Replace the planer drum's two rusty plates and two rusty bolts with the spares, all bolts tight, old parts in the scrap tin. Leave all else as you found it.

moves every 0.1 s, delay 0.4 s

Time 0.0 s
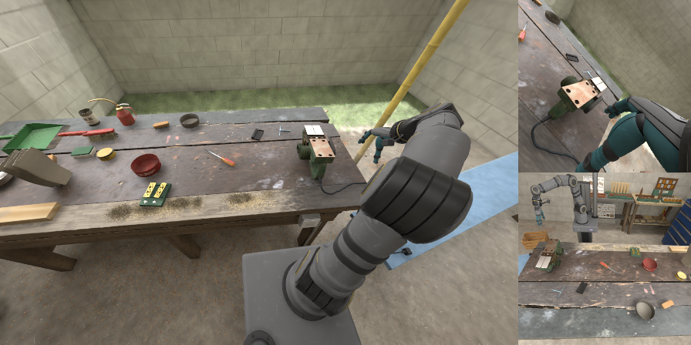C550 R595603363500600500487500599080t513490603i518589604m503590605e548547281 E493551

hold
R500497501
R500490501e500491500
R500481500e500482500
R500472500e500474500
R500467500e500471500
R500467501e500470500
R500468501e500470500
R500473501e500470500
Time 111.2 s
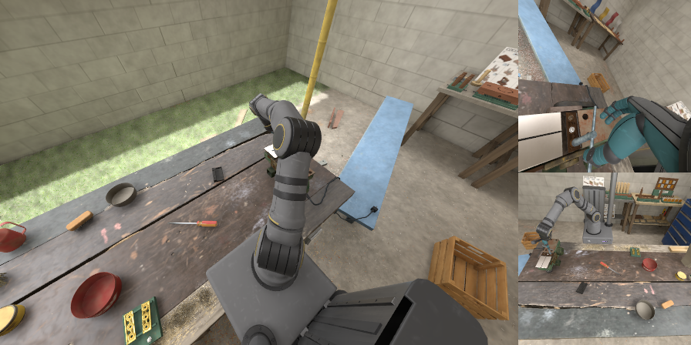C551 R525632394499600501592502461052t513507605i520572605m506572605e520565328 E462552

R501500499500418499500
R501499499500416499500
R501500499500415499500
R501500499500415499500e506474447
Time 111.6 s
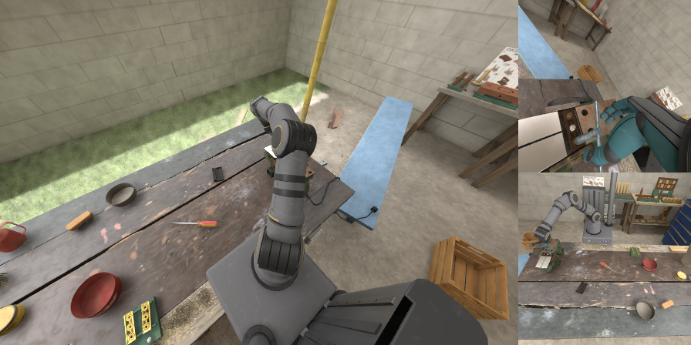C551 R525636394500600501593501463052t513507605i520572605m506572605e520566328 E462552

R501500500500417499500
R500500500500421500500
R500500502501426500500e552508480
R501499504502427500500
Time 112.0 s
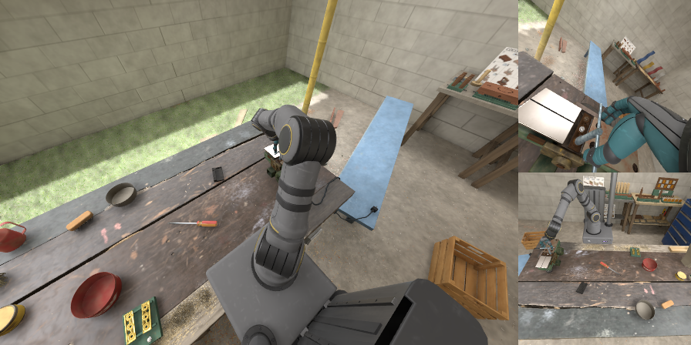C551 R525636394499600500589501546052t513507605i520572605m506572605e522553312 E462552

R502495506503427501500
R503491507503424502500
R504490506503420503500
R503493505502417503500
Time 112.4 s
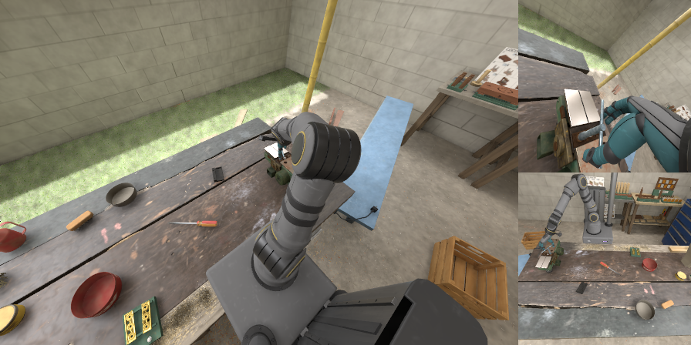C551 R525637393500600497525503597052t513507605i520572605m506572605e528550302 E462552

R502497503501416503500
R500500501500432503500
hold
R499501499499496503500e502510503
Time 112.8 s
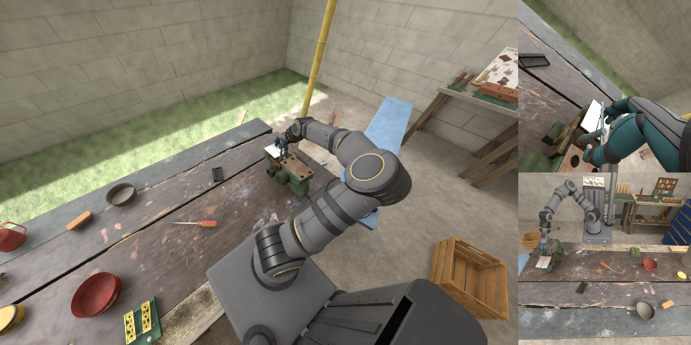C551 R524636395503600498449503586052t513507605i520572605m506572605e558568302 E462552

R500500499499533501500
R501497499500561501500
R501494498500576500500
R500492497501580501500
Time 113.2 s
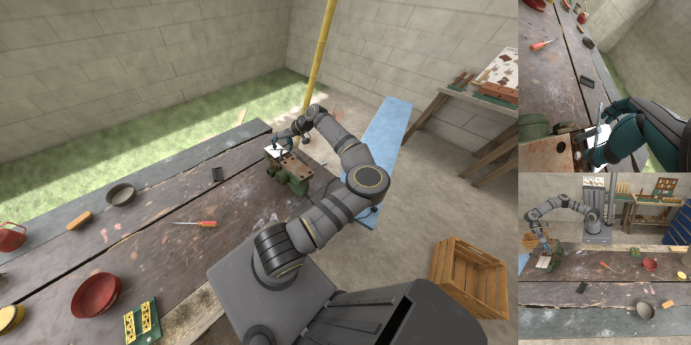C551 R525636395501600501404501529052t513507605i520572605m506572605e565589313 E462552

R500493496501580501500
R500495496501579501500e392417488
R500494497501577501500
R501491499502577500500
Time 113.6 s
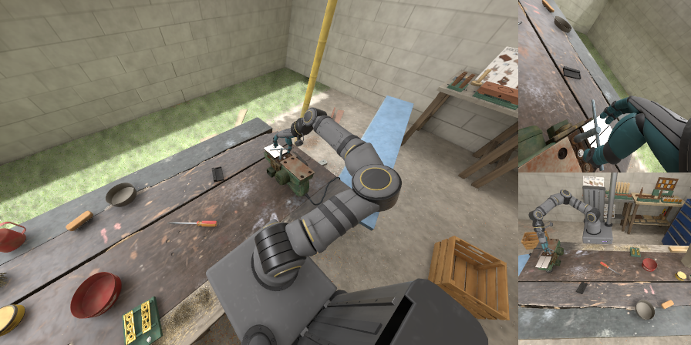C551 R525634395502600500426501567052t513507605i520572605m506572605e565578305 E462552

R500489500504579500500
R500489501504582498500
R500492501504584497500e487514541
R499495501502586497500
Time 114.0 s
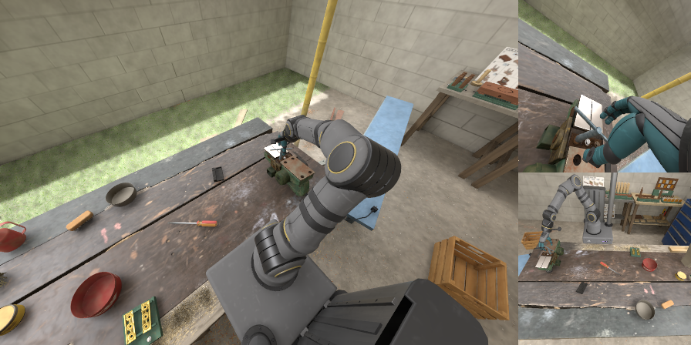C551 R525634394501600497499503600052t513507605i520572605m506572605e538552300 E462552

R498498501501586497500
R497500500500586498500
R496503499498586498500e492550563
R496506499498578498500
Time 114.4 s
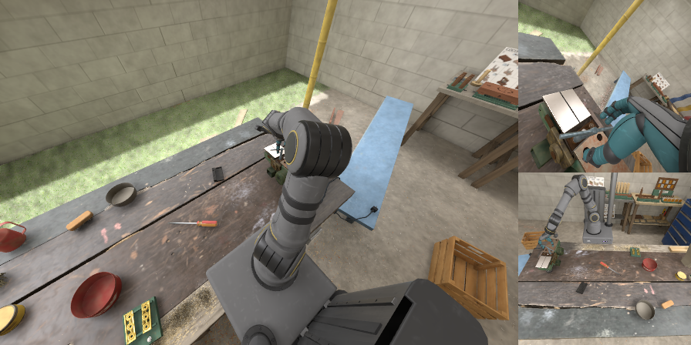C551 R525632393497600498573503569052t513507605i520572605m506572605e523550305 E462552

R496512498497556499500
R497515498
hold
hold
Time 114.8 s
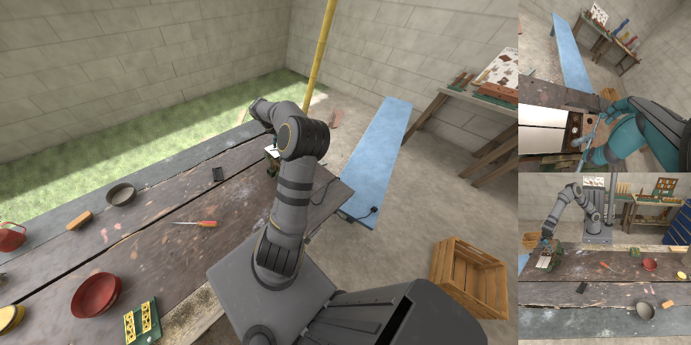C551 R525631394498600502599502486052t513507605i520572605m506572605e522560323 E462552

hold
hold
hold
R501500500500476500500
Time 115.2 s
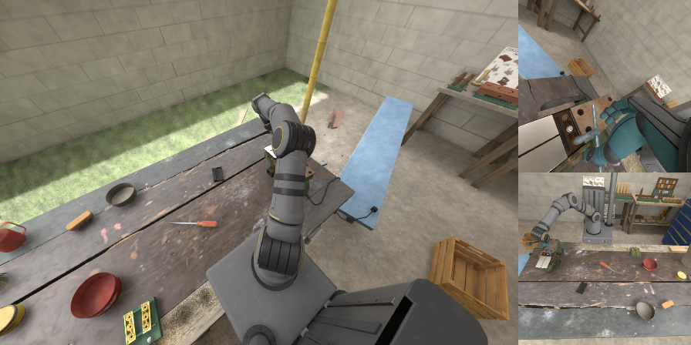C551 R524635394500600501582501442052t513507605i520572605m506572605e520570332 E462552

R501500500500451500500e506469471
R502500500500430499500
R502499499500420499500
R502499500500416499500
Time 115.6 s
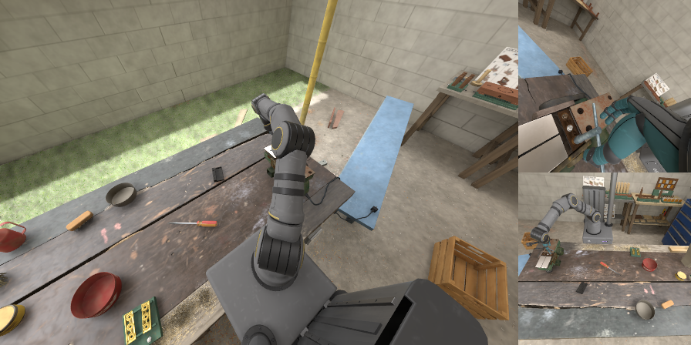C551 R524635393500600500581500441052t513507605i520572605m506572605e520571333 E462552

R501499499500415499500e506463440
R501500499500415499500
R500500499500415500500
R500500500500419500500e519489463
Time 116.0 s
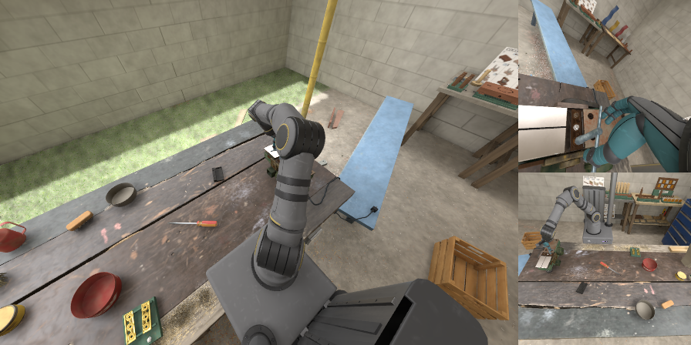C551 R525636394499600500600501494052t513507605i520572605m506572605e522561323 E462552

R500500502500423500500
R501499504502426500500
R502497506503426501500e606552489
R503493507503424502500
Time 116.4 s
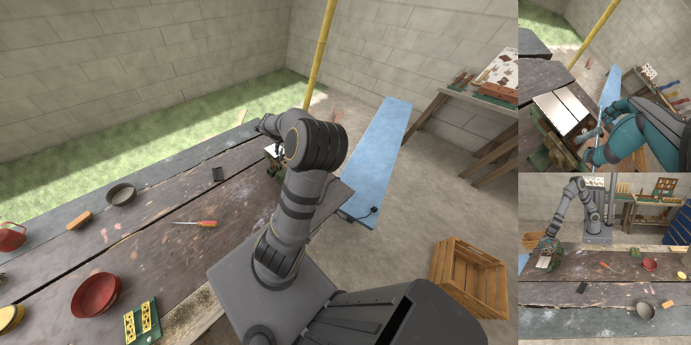C551 R525636394499600499567501574052t513507605i520572605m506572605e524550306 E462552

R503490506503421503500
R504492505502418503500
R502496503501416503500
R500500502500426503500
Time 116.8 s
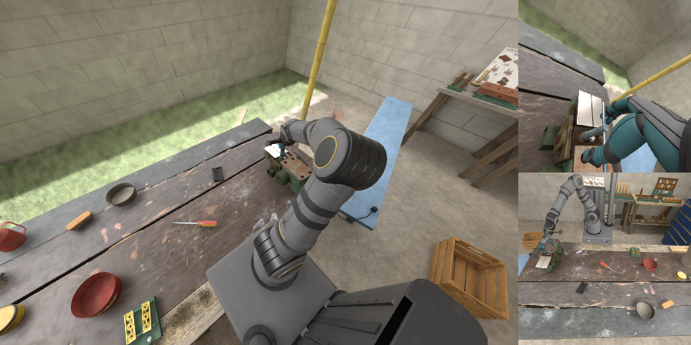C551 R525638393502600496493504600052t513507605i520572605m506572605e541554301 E462552

R499502500500448503500
R499502499499483503500e500518513
R500500499499523502500
R501497499499554501500
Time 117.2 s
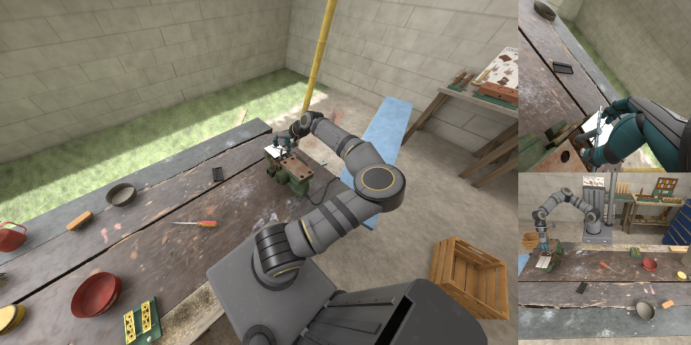C551 R525635395503600500422502562052t513507605i520572605m506572605e566581306 E462552

R501494498500573500500
R500493497501580501500
R500493496501581501500
R500495496501579501500e398409484
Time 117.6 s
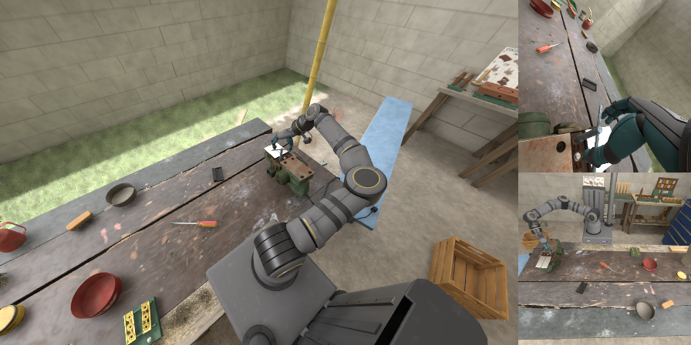C551 R525636395500600500405500532052t513507605i520572605m506572605e566590313 E462552

R500495497501578501500e386430496
R500492498502578501500e400456504
R501489500503581500500e429479512
R501488501504583499500e460498524
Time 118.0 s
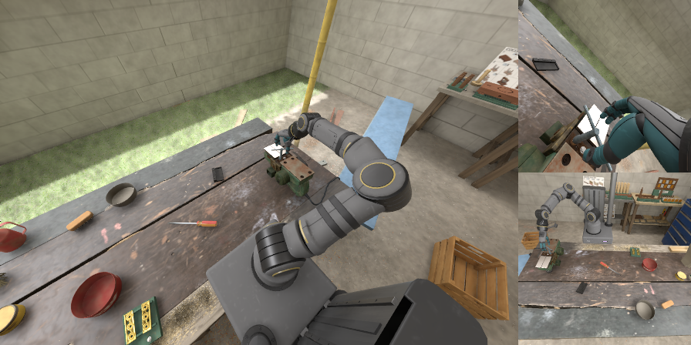C551 R525634395502600499454502589052t513507605i520572605m506572605e558567300 E462552

R501491501503585497500e482512539
R499495501502586497500e492523552
R498498501501586497500e494532560
R497500500500586497500
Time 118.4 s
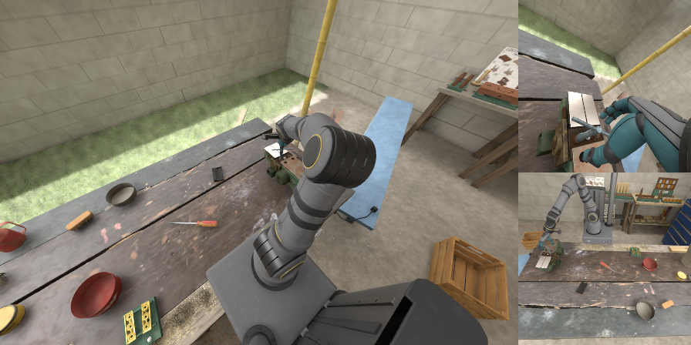C551 R525634393499600496533504594052t513507605i520572605m506572605e529549300 E462552

R496502499499586498500
R496505498498582498500e490551558
R496510498498561498500
R497514499498532498500
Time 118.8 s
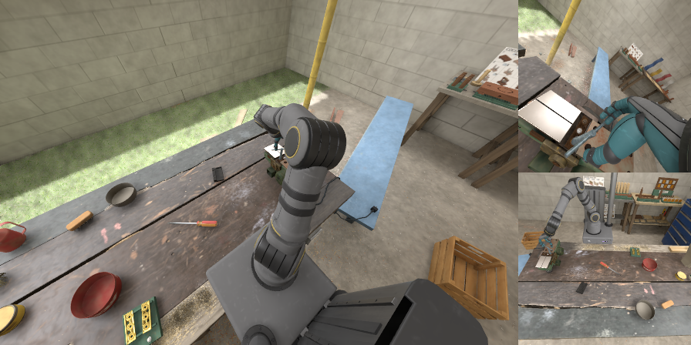C551 R525631394497600500594502535052t513507605i520572605m506572605e524554313 E462552

R499513499498492499500
R500508499499457500500
R502503499500433500500e509460459
R502500499500421500500
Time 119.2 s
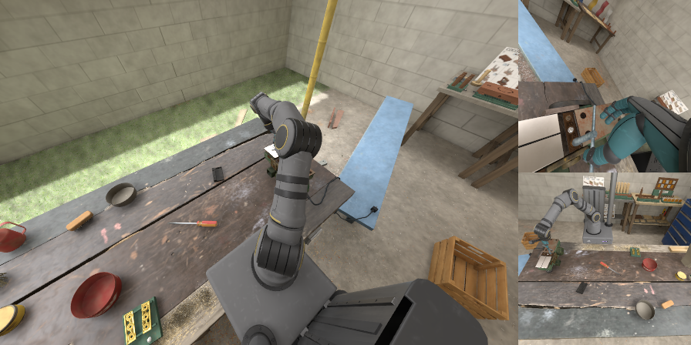C551 R525632394499600502588502453052t513507605i520572605m506572605e521567330 E462552

R502499499500416499500
R501500499500415499500
R500500499500415499500e505471443
R500500499500415499500
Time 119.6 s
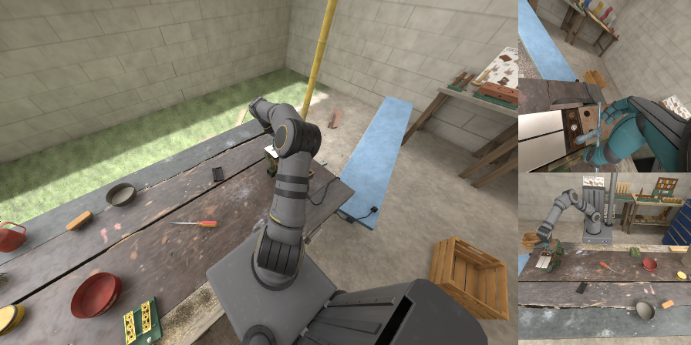C551 R525636394499600501596501474052t513507605i520572605m506572605e522564327 E462552

R500500500500418499500
R501501501500421500500e547505474
R501499504501424500500
R502496506503426501500
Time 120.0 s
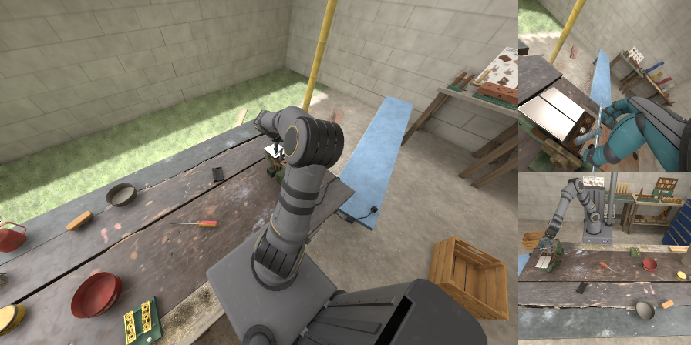C551 R526636394499600500582501557052t513507605i520572605m506572605e524552310 E462552

R503492507504425502500
R503491506503422503500e596600509
R503493505502419503500e567603527
R502497503501416503500e534592545
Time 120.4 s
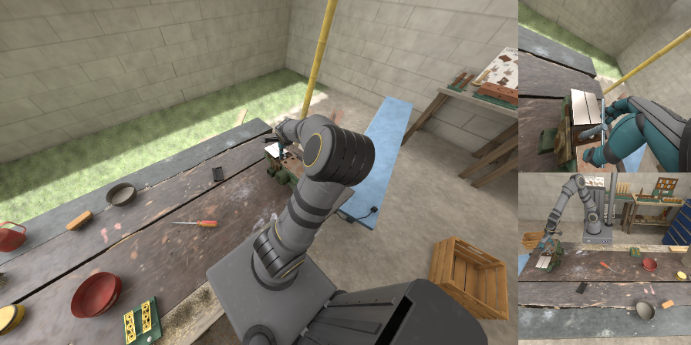C551 R525637393501600496512504599052t513507605i520572605m506572605e535551301 E462552

R500500501500426503500
R499502500500448503500
hold
hold
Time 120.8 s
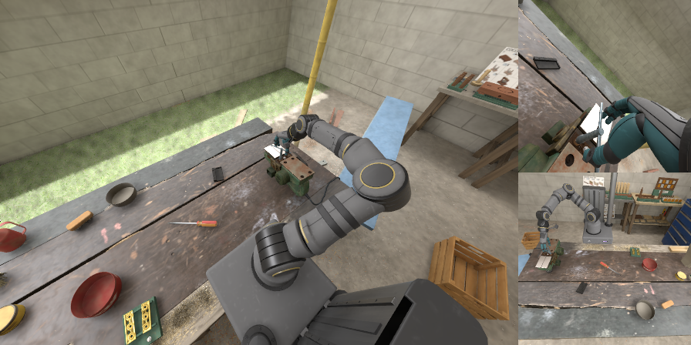C551 R525635395503600499437502578052t513507605i520572605m506572605e564576303 E462552

hold
R499500500
R499500500499500500500
hold
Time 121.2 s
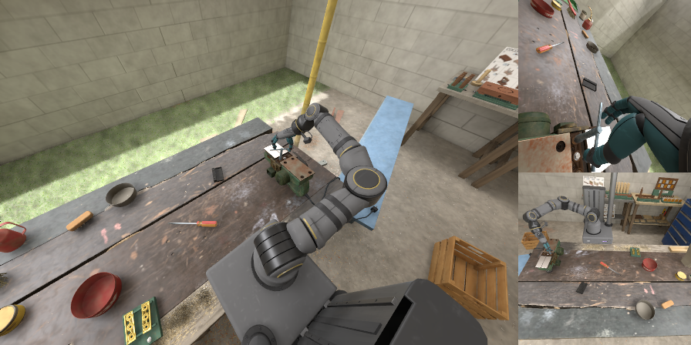C551 R525635395501600501403500525052t513507605i520572605m506572605e566592314 E462552

R499500500499511500500
R500499500500535500500
R501497499500558500500e506459456
R501494498500574500500
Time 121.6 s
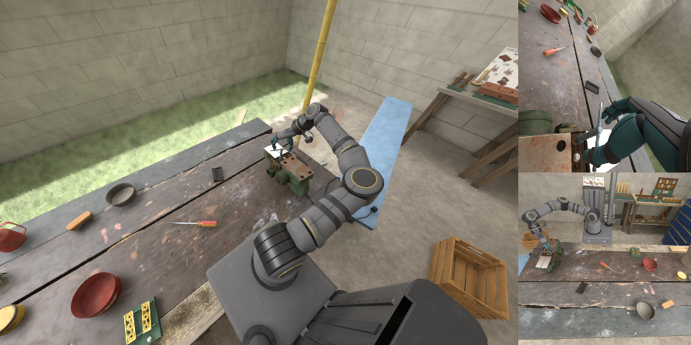C551 R525636395500600501402500522052t513507605i520572605m506572605e565593316 E462552

R501493497501580501500
R500493497501580501500
R499495497501579501500
R500495497501579500500e384425496
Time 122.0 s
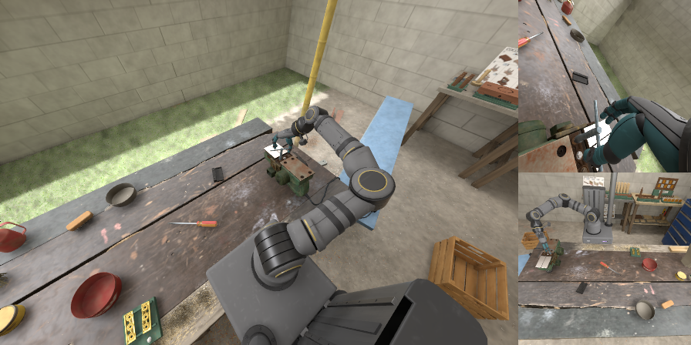C551 R525635395501600500416501554052t513507605i520572605m506572605e567588310 E462552

R500492498502580500500e397452505
R501489499503583499500e427478514
R500488500504585499500e459497526
R500491501504586498500e482512541
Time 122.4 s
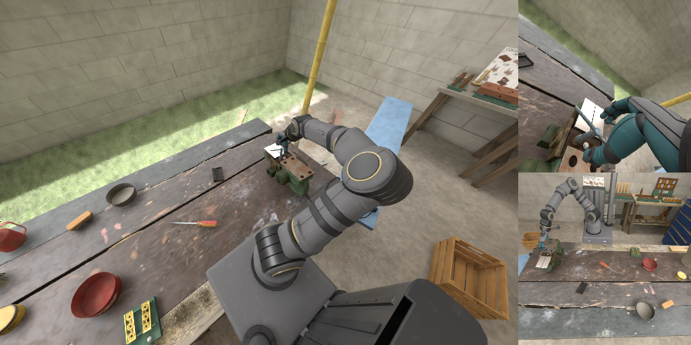C551 R525634394501600497483503599052t513507605i520572605m506572605e552561299 E462552

R499495501503586497500e492524553
R498498501501586497500e494534561
R497500500499586497500
R496502499498586498500
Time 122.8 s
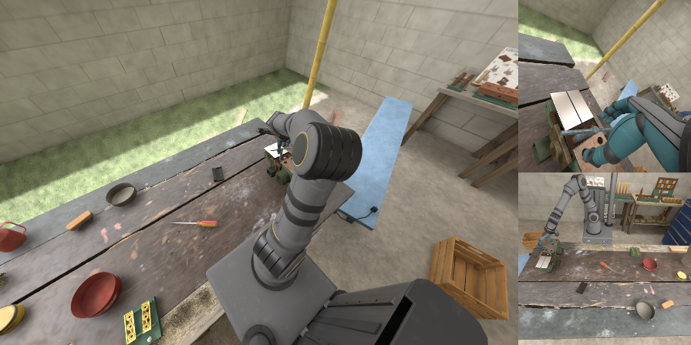C551 R525632393497600497563504577052t513507605i520572605m506572605e527549302 E462552

R495506498497580498500
R495511498498558498500e493541541
R497514499498528498500
R499512499499487499500
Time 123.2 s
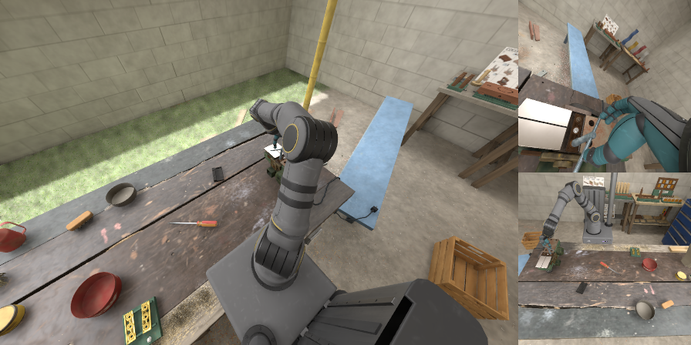C551 R525631394498600502600502499052t513507605i520572605m506572605e524557318 E462552

R501507499500454500500
R502503499500431500500e509459457
R502500499500420499500
R502499499500416499500
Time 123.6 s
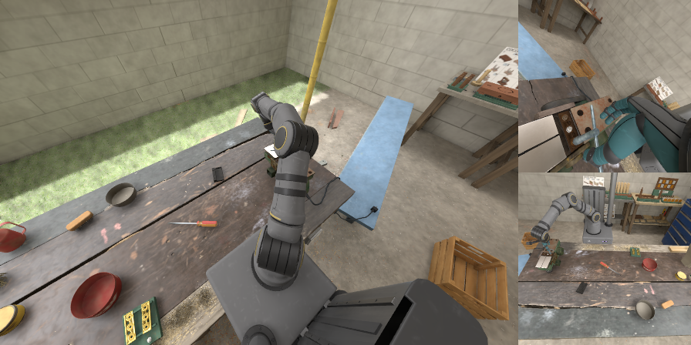C551 R524634393500600501583500445052t513507605i520572605m506572605e522570332 E462552

R501499499499415499500e506464440
R501500499499415499500
R500500500500415499500
R500501500500418500500e524491463
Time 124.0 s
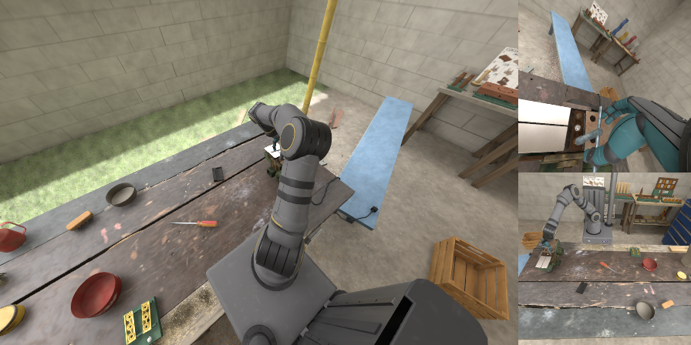C551 R525635394499600501600501508052t513507605i520572605m506572605e524561323 E462552

R500501502501421500500
R501499504502425500500
R502495506503426501500e607561489
R503492506503425502500
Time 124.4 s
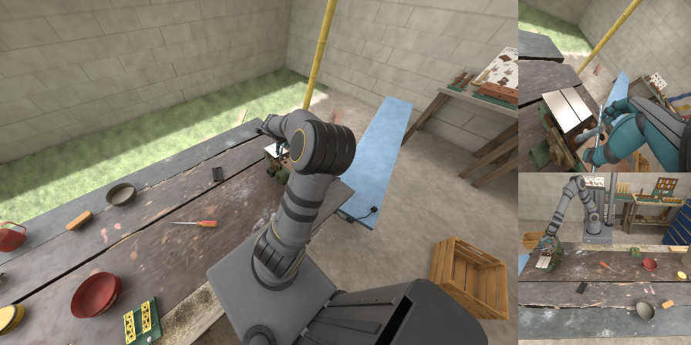C551 R525636394499600498557502582052t513507605i520572605m506572605e526551306 E462552

R504491506503422503500
R503494504502419503500
R501498503501416503500
R499501501500428503500
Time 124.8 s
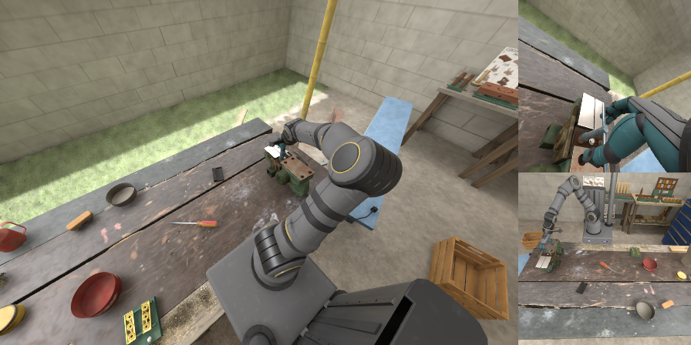C551 R524637394502600497481503598052t513507605i520572605m506572605e544556300 E462552

R498502500499450503500
R499502499499487502500e500515509
R500500499499526501500
R501497499500557500500
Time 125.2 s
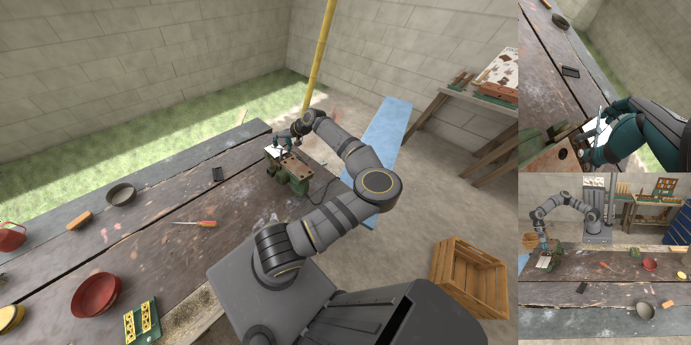C551 R525635395502600500415502552052t513507605i520572605m506572605e567584307 E462552

R501494498500574500500
R500492497501580501500
R499493496501580502500
R499495496501580502500e400406484
